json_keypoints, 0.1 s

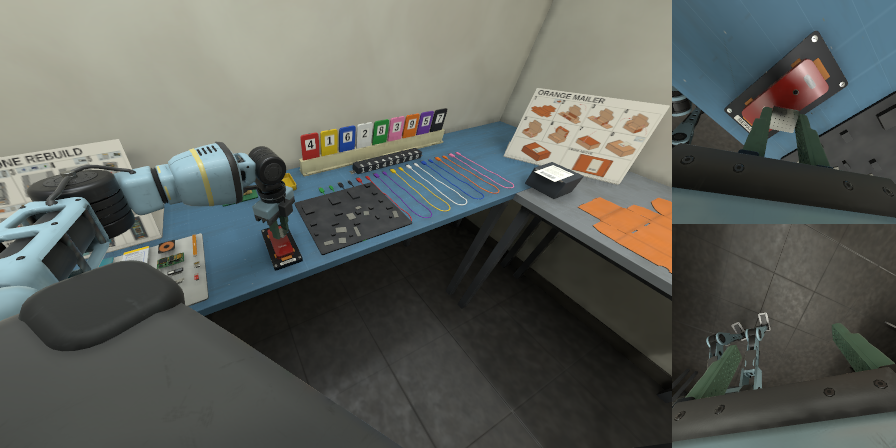R 335 -385 1141, 0 0 -100, 0 -100 0, 110. L 518 417 888, 0 0 -100, 100 4 0, 29. Base. Head 29 43. Camera 155 38 1380, 64 35 -68, 48 -88 0
{"right": {"points": [334.8, -385.0, 1261.0, 334.9, -320.2, 1140.9, 335.0, -450.2, 1141.1]}, "left": {"points": [517.6, 417.1, 1008.4, 542.3, 418.3, 888.4, 492.9, 416.5, 888.4]}, "base": [0.0, 0.0, 0.000], "head": [0.499, 0.751]}

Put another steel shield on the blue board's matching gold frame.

{"right": {"points": [334.6, -383.6, 1261.4, 334.8, -319.0, 1141.2, 334.9, -449.0, 1141.7]}, "left": {"points": [517.5, 418.2, 1007.9, 540.3, 419.1, 888.0, 494.8, 417.5, 887.9]}, "base": [-4.4, 21.4, 0.060]}
